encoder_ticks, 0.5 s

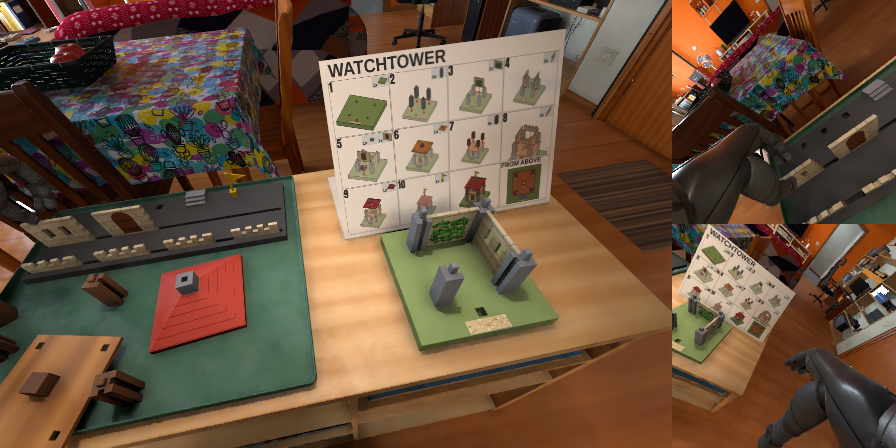R joints 150 81 -78 100 -79 103 -169, 429 -430 307, 0 0 -100, 98 22 0, 96, tips 15 -12 123, 21 106 124, 4 106 125, -13 107 122, -28 104 102. L joints 115 94 -80 93 79 -70 17, 494 598 109, 0 0 -100, -95 -32 0, 21, tips 15 -29 124, 24 -65 126, 6 -65 126, -10 -40 66, -21 -40 59. Torso joints 88. Base. Camera 249 17 421, 65 16 -74, 17 -98 -6
3753,2973,1162,3182,1148,3225,120,96,15,-12,123,21,106,124,4,106,125,-13,107,122,-28,104,102,3357,3118,1138,3104,2949,1246,2247,21,15,-29,124,24,-65,126,6,-65,126,-10,-40,66,-21,-40,59,88,0,0,2048

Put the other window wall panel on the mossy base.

3754,2973,1162,3182,1148,3225,120,96,15,-12,123,21,106,124,4,106,125,-13,107,122,-28,104,102,3349,3122,1134,3096,2944,1258,2247,21,15,-29,124,24,-65,126,6,-65,125,-10,-40,65,-21,-40,59,88,0,0,2048
